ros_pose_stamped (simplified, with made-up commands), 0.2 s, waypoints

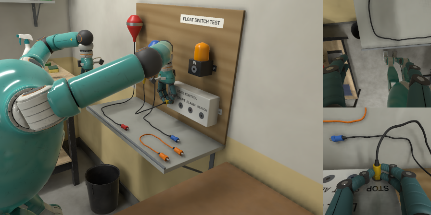R 608 -18 124, 16 2 -99, -15 99 0, 10, tips 0 -13 143, 12 14 146, -12 13 145. L 332 284 131, 0 0 -100, 0 -100 0, 126, tips 0 75 145, 12 -74 147, -12 -74 147. Base. Camera 18 -983 545, 46 80 -38, 87 -49 4
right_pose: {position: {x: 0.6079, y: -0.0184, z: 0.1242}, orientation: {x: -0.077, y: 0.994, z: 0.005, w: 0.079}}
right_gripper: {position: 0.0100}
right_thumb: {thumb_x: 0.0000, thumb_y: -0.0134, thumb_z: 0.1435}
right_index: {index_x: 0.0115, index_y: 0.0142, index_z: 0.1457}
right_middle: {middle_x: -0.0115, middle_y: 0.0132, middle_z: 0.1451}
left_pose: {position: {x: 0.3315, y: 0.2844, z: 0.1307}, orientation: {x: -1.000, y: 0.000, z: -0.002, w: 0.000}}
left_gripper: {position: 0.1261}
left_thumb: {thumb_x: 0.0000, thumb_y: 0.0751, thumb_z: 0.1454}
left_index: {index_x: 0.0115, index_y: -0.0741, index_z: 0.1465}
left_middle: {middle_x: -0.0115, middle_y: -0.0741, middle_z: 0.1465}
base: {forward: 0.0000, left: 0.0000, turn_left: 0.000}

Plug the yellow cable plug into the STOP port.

right_pose: {position: {x: 0.6088, y: -0.0190, z: 0.1233}, orientation: {x: -0.075, y: 0.993, z: 0.007, w: 0.087}}
right_gripper: {position: 0.0000}
right_thumb: {thumb_x: 0.0000, thumb_y: 0.0157, thumb_z: 0.1265}
right_index: {index_x: 0.0115, index_y: -0.0106, index_z: 0.1343}
right_middle: {middle_x: -0.0115, middle_y: -0.0102, middle_z: 0.1338}
left_pose: {position: {x: 0.3344, y: 0.2851, z: 0.1295}, orientation: {x: -1.000, y: 0.000, z: 0.000, w: 0.000}}
base: {forward: 0.0005, left: 0.0001, turn_left: 0.001}
